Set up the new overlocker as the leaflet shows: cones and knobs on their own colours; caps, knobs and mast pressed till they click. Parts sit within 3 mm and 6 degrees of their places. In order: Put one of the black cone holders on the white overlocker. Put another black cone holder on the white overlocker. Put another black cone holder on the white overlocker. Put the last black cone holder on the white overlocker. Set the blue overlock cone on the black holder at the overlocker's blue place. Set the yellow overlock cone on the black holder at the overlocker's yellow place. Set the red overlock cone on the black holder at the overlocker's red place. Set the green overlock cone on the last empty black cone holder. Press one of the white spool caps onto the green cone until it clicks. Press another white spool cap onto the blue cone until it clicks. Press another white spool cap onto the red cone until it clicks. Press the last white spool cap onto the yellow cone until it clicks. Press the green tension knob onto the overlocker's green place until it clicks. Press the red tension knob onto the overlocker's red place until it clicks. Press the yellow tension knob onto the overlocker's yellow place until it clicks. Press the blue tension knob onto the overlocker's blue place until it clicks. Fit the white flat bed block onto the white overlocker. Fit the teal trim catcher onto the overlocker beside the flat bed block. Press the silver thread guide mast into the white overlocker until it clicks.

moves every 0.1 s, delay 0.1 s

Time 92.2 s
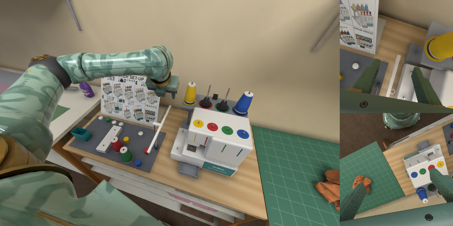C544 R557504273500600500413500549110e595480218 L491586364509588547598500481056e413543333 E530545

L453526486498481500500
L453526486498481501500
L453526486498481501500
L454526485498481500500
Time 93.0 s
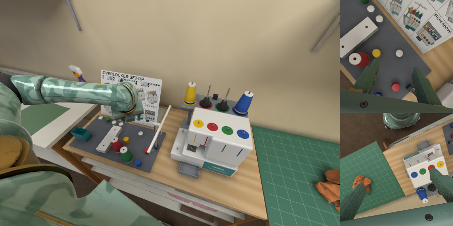C544 R557504273500600500413500549110e594480218 L450610352484590541593500537056e389546316 E530545

L461522487499482500500
L467520489499484500500
L474519491499487500500
L481520494499493500500
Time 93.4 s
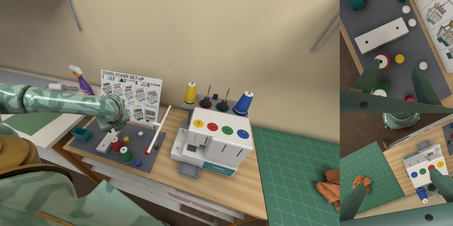C544 R557504273500600500413500549110e594480218 L432620347474590534579500561056e382545308 E530545

L485521495
L492514497
hold
hold
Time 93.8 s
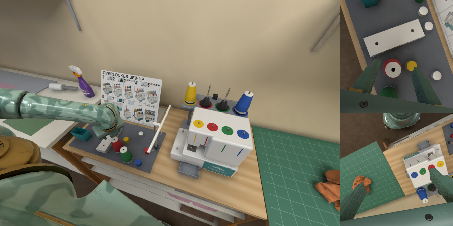C544 R557504273500600500413500549110e595480218 L426628345472591532575500566056e380546306 E530545

L500499500
L500501500500500500504
L499511499
L499521498
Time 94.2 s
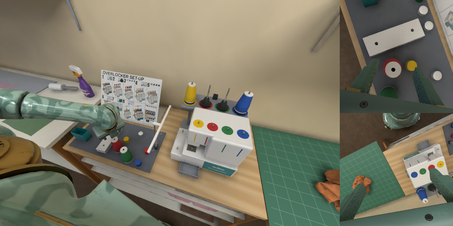C544 R557504273500600500413500549110e594480218 L426629345472591532575500566060e380546306 E530545

L499523499
L500522499
L500520499
L500517499
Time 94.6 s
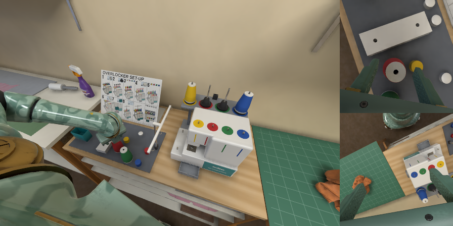C544 R557504273500600500413500549110e594480218 L426639344472591532575501566060e383549309 E530545

L500510499
L500503500
hold
hold
L500499500500500499460
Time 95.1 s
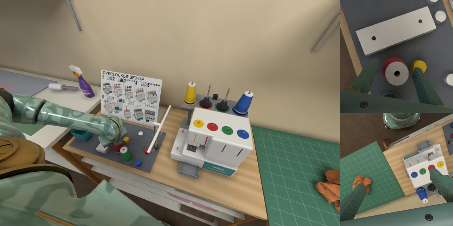C544 R557504273500600500413500549110e594480218 L426643344472591532575500566060e384551311 E530545

L500499500500500499460
L500500499500500500460
L500500499500500500490
L501492500500502500490
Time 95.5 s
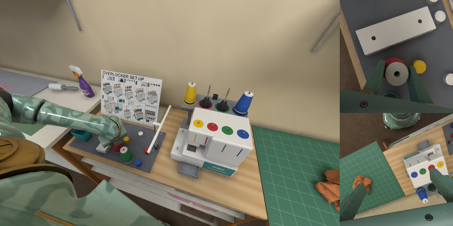C544 R557504273500600500413500549110e594480218 L426643344472591532575500566038e384551310 E530545

L503478501500505500490
L510465503500509500500
L520458505500513500500
L528456508500515500500
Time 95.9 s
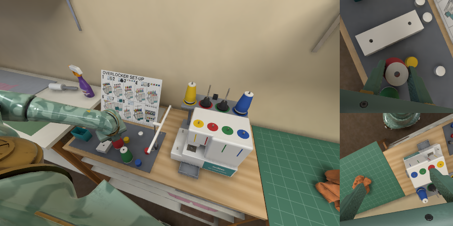C544 R557504273500600500413500549110e595480218 L429632345476591534582500558037e382548308 E530545

L533458510500515501500
L537462511500514500500
L539464511500514500500e516498519
L540464510500514500500
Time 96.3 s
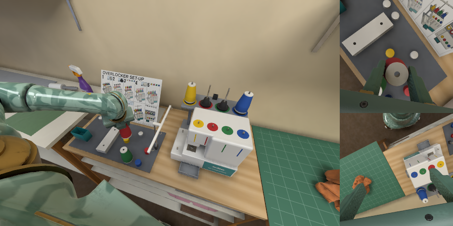C544 R557504273500600500413500549110e594480218 L444614349484591539592500538037e383546310 E530545

L541465510501514500500
L541466510500515500500
L541466511500515500500
L541466510500514500500
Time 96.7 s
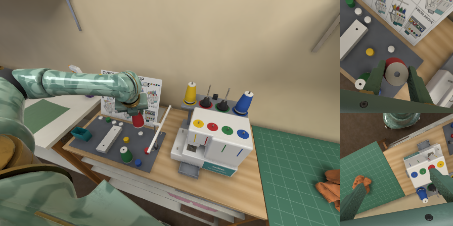C544 R557504273500600500413500549110e594480218 L462599354493591541599501517037e393545320 E530545

L541466510500514499500
L541465510501515499500
L540465509501514500500e528484516
L540465509500514500500e531484515
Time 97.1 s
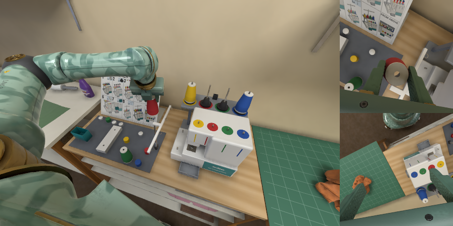C544 R557504273500600500413500549110e594480218 L480584358502591542600500494037e405541329 E530545

L540465509500514499500
L540466509500514499500
L541466509501513500500
L542467509501513500500
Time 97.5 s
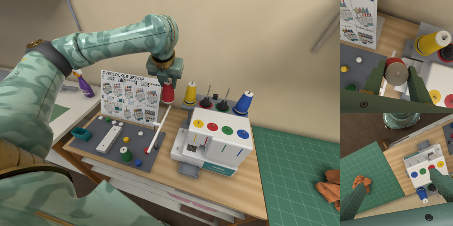C544 R557504273500600500413500549110e594480218 L498568362511591540596500474037e419534334 E530545

L543469509501514499500
L545471509501515499500
L546475510501515499500
L545480510500514499500
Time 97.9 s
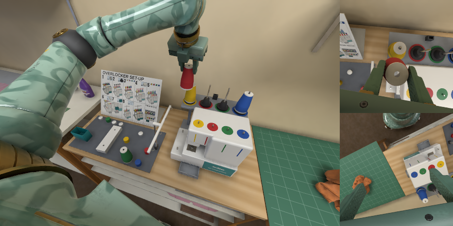C544 R557504273500600500413500549110e594480218 L517555366519591537588501453037e436529338 E530545

L542486509501513499500
L535492507501512499500
L526498505501510499500
L519503504501509500500
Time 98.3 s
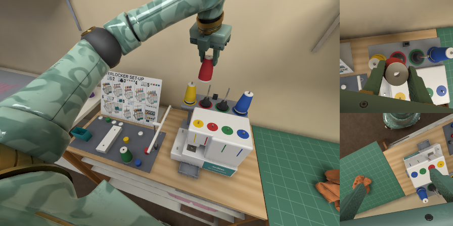C544 R557504273500600500413500549110e594480218 L534550369526591532577500437037e453528337 E530545

L515506503501509500500
L511509502500508499500
L507511501500507499500
L503509501501504500500
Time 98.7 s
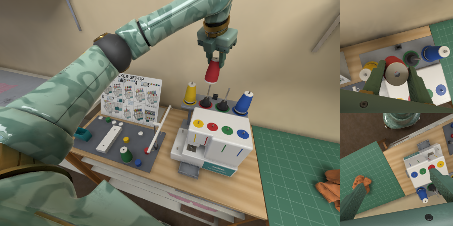C544 R557504273500600500413500549110e594480218 L541553370531591529569500427037e459531337 E530545

hold
L500500499500500500500
hold
hold
L499509499499500499500
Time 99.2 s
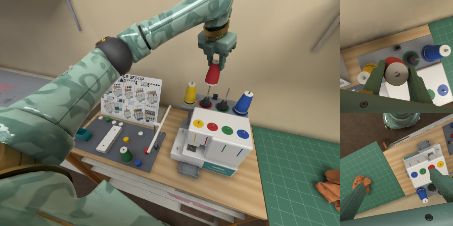C544 R557504273500600500413500549110e594480218 L541555370531591529567500426037e460533337 E530545

L499519499498500499500
L499525499
L500527499
L500529499
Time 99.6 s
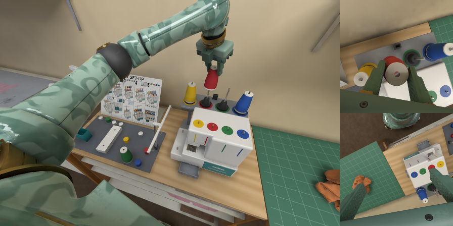C544 R557504273500600500413500549110e594480218 L541562370532591527567498426037e458538337 E530545

L499529499
L499526500
L500522500
L500517499
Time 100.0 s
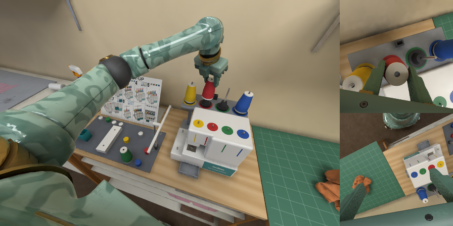C544 R557504273500600500413500549110e594480218 L541575370532591527567499426037e456545337 E530545

L499512499
L500510499
L500510499
L500506499
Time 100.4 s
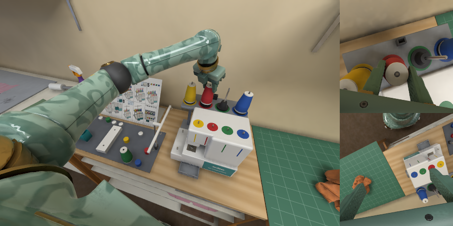C544 R557504273500600500413500549110e594480218 L541581370532591527567499426037e456549337 E530545

hold
hold
L499500499500500500519
hold
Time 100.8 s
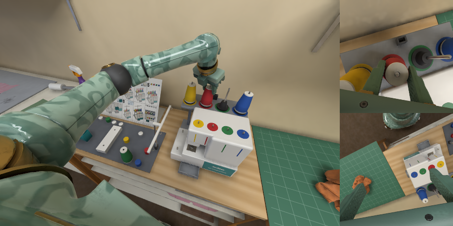C544 R557504273500600500413500549110e594480218 L541583370532591527567499426037e455550337 E530545

L500499500
hold
L498492498
L493479495500501499500
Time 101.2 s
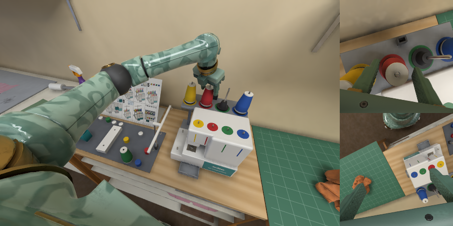C544 R557504273500600500413500549110e594480218 L541583370532591527567499426056e455550337 E530545

L482474490501502499500
L467480484502503499500
L456490481501504498500
L452502481501504498500
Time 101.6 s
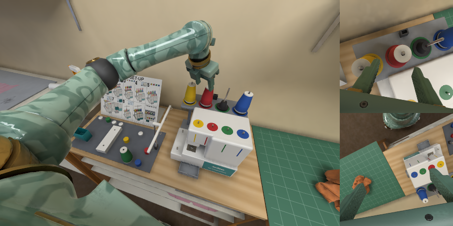C544 R557504273500600500413500549110e594480218 L531573365535589528564499423056e446547338 E530545

L452511481501504499500
L453517481500504499500
L455520482500503499500
L455524484500503499500
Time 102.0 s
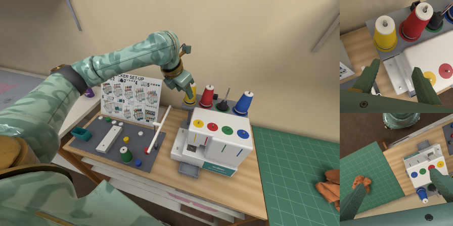C544 R558504273500600500413500549110e594480218 L510578357539588528560499420056e422550335 E530545

L456526485501504499500
L457527485501504499500
L457527485500504498500
L457527485500503498500
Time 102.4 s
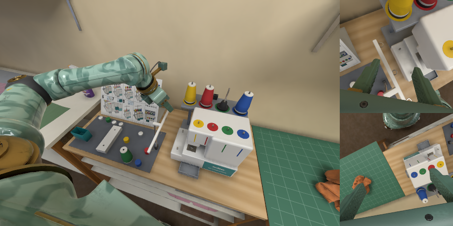C544 R557504273500600500413500549110e594480218 L491590351543586528555499417056e400553324 E530545

L457526485501503499500
L457526485501503499500
L458526484500502499500
L458526482500502499500
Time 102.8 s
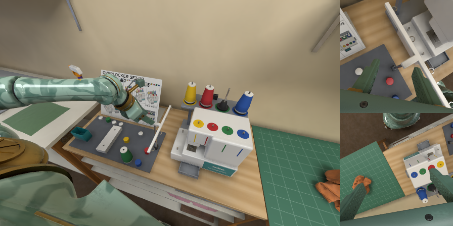C544 R557504273500600500413500549110e594480218 L472602345546585527552500414056e381544308 E530545

L459526481
L460527479e488477473
L463529478500501499500
L465531479501503499500
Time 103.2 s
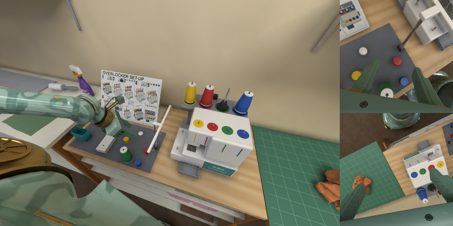C544 R557504273500600500413500549110e594479218 L454614336547584527550500414056e373532294 E530545

L472530482501504498500
L483527489501504497500
L492520494501503498500
L497509497
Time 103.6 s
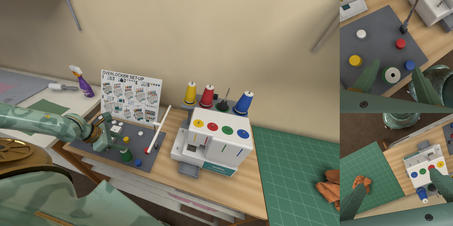C544 R557504273500600500413500549110e594479218 L444627330551582526545500411056e372529291 E530545

L499501499500501500500
hold
hold
hold
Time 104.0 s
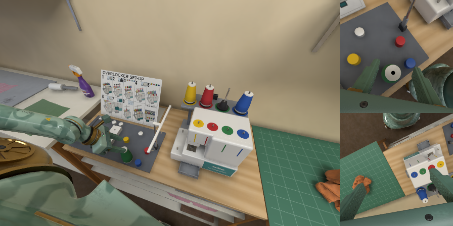C544 R557504273500600500413500549110e594479218 L443628330552582525544500410056e372530291 E530545

hold
L500510500500500500504
L500521500e502516509
L500525500e503520510
L499523500e502519507
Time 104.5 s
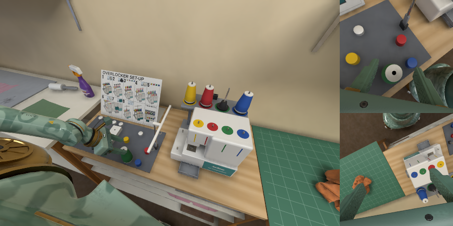C544 R557504273500600500413500549110e594479218 L444632330552582525544500410060e373533293 E530545

L500520500e503516508
L500517499e502512507
L500510499
hold
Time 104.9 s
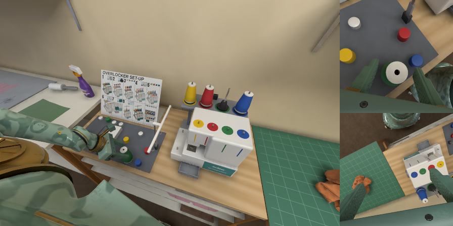C544 R557504273500600500413500549110e594479218 L444642330552582525544500410060e374540296 E530545

hold
hold
L499499500500500500460
L499500500500500500460
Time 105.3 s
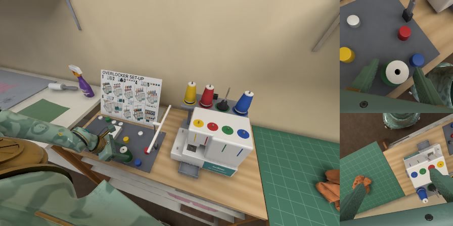C544 R557504273500600500413500549110e594479218 L444642330552582525544500410060e374541297 E530545

L500500500500500500460
L500500500500500500490
L501492501500499500490
L503477502500498500490
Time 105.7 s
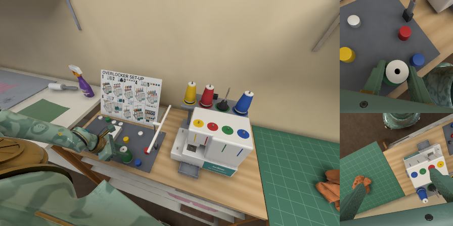C544 R557504273500600500413500549110e594479218 L443642330552582525544500410037e374541296 E530545

L507464508500498500500
L512458515500497500500e499478495
L518457521500497500500e500486497
L523459526500497500500
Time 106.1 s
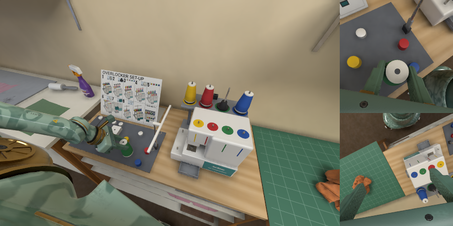C544 R557504273500600500413500549110e594479218 L446629334551582527547500412037e373533294 E530545

L526462527500497500500
L528463528500497499500
L529464527500497499500
L531465525
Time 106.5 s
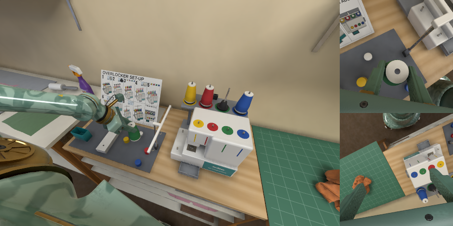C544 R557504273500600500413500549110e594480218 L457612345549582529551500414037e374533297 E530545

L533465523501498500500
L535465521501498500500
L536464518501498500500
L537465515500498500500
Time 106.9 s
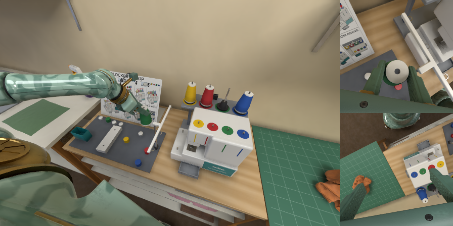C544 R557504273500600500413500549110e594479218 L472596355549582530553499416037e380543307 E530545

L539465513500498500500e533518533
L540466509501498500500
L541466506501498500500
L542467503501498500500
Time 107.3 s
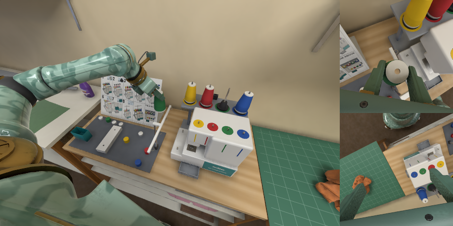C544 R557504273500600500413500549110e594479218 L489581361548582531556499417037e395551321 E530545

L543469502501497500500
L544471501
L545471500500498500500
L546472499500497499500
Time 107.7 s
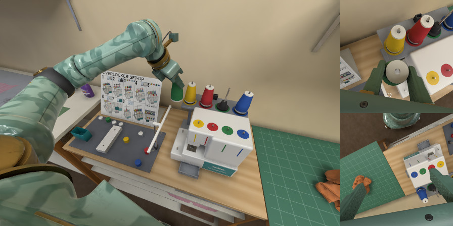C544 R557504273500600500413500549110e594479218 L508567362546582533559500419037e416550333 E530545

L546474500501497499500
L547476501
L548478502501498500500
L549480504
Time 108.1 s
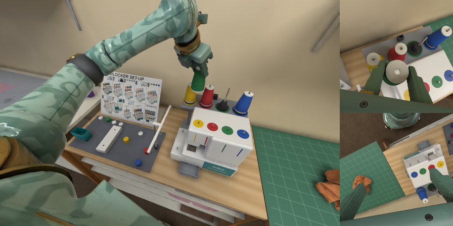C544 R557504273500600500413500549110e594479218 L528556362545582534561499421037e438543338 E530545

L548484504501498499500
L544490504501498499500
L537496504501498499500
L529503504500498499500
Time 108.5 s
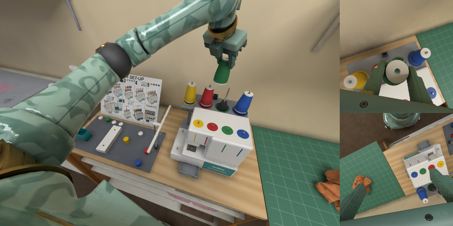C544 R557504273500600500413500549110e594479218 L549549364544582536564500423037e461536337 E530545

L521509503500498499500
L513515502501498499500
L507514501
hold
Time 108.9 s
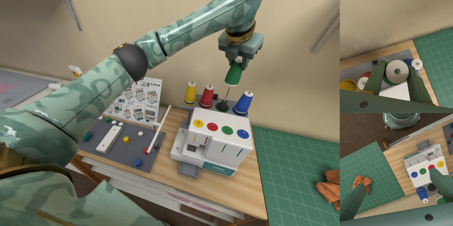C544 R557504273500600500413500549110e594479218 L559552365543582538566500425037e470537334 E530545

hold
L499500500
hold
hold
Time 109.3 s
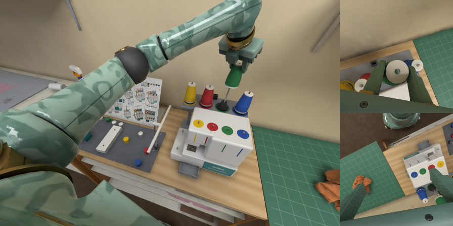C544 R557504273500600500413500549110e594479218 L560554365543582538566500425037e471538334 E530545

L499509499
L498518498500500501500
L498525498
L499528499
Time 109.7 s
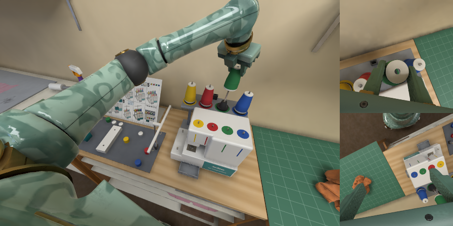C544 R557504273500600500413500549110e594480218 L560558365543582538566500425037e470540334 E530545

L499529499
L499529499
L500527499
L500523499
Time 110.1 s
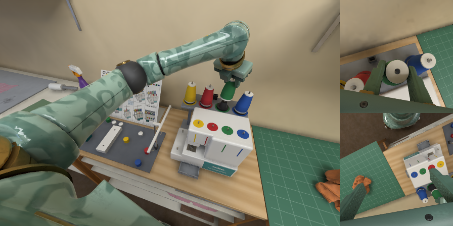C544 R557504273500600500413500549110e594480218 L560571364542582538566500425037e468548334 E530545

L500517499
L499512499
L499511499
L499510500
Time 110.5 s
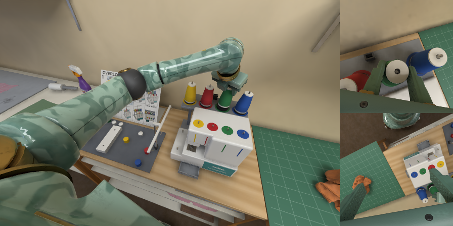C544 R557504273500600500413500549110e594480218 L560580364542582538566500425037e467553334 E530545

hold
L500501499
hold
hold
hold
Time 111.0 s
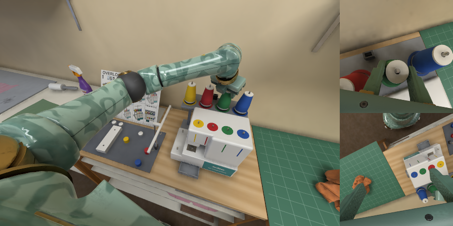C544 R557504273500600500413500549110e594480218 L560583364542582538566500425037e466554334 E530545

L500500500500500500519
hold
hold
hold
L498497499
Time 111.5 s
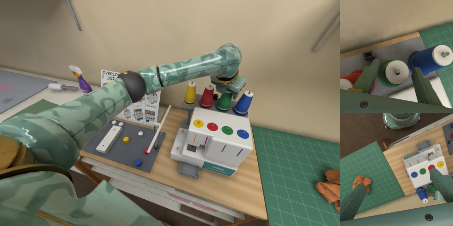C544 R557504273500600500413500549110e594480218 L560583364542582538566500425056e466554334 E530545

L493486496500499500500
L486474494500496500500
L470475492499493501500
L455483492499491501500
